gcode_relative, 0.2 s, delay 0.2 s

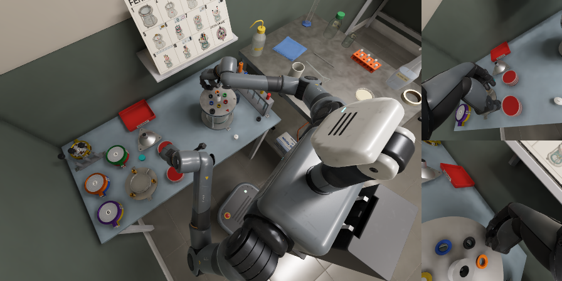R 644 -280 184, 1 0 -100, 99 14 1, 17, tips 13 28 123, 25 59 124, 6 64 124, -13 41 57. L 475 133 245, 1 1 -100, -100 -3 -1, 37, tips 17 -20 124, 26 -73 125, 6 -73 125, -13 -40 66. Base. Camera 177 230 1043, 27 -29 -92, -77 -64 -2

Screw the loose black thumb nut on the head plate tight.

T1 G91 G1 X0.9 Y-0.3 Z-0.1 A0.1 B-0.1 C-7.9 S2.3
T1 M100 (thumb) 1.3 0.2 -0.3
T1 M100 (index) -0.1 0.7 1.2
T1 M100 (ring) -0.2 1.2 -0.1
T2 G91 G1 X0.0 Y0.0 Z0.0 A0.0 B0.0 C0.0 S36.9
